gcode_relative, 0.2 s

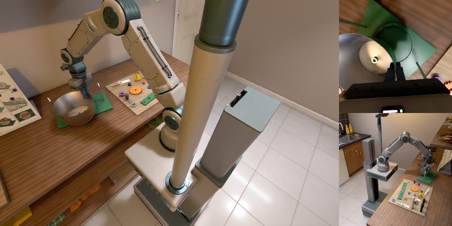R 571 172 106, -5 9 -99, 46 -88 -11, 5. Base. Camera -166 336 678, 43 -52 -74, -72 -69 6

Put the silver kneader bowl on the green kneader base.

G91 G1 X23.4 Y-20.8 Z0.7 A0.2 B0.1 C0.1 S0.0
